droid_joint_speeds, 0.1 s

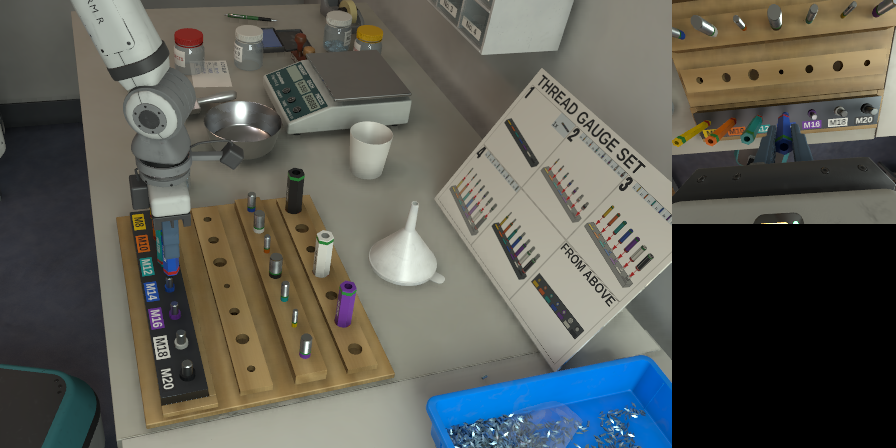R joints 4 31 124 1 24 -26, 487 -28 119, 0 1 -100, 36 -93 -1, 19. Torso joints 518. Base. Camera 694 -756 782, 2 77 -63, 99 6 10

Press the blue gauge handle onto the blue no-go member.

[0.03, 0.01, 0.01, 0.01, -0.02, -0.03, 1.00, 0.000, 0.000, 0.000, 0.00]
